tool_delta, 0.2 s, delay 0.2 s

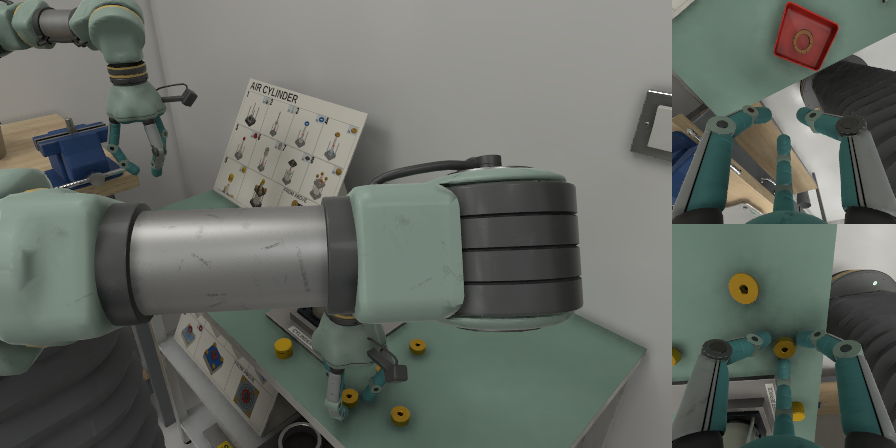R 5 550 472, 0 100 0, -99 0 -11, 35, tips 0 -26 147, 22 13 147, -22 12 147. L -347 347 823, 0 100 -1, 70 0 -71, 34, tips 0 25 146, 21 -13 147, -22 -13 147. Base. Camera 566, -1 50 86, 100 3 0

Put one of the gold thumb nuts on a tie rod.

R500500501500500500491t500505500i496497500m504498500 L500500500t500500501i500500500m500500500 B500500500
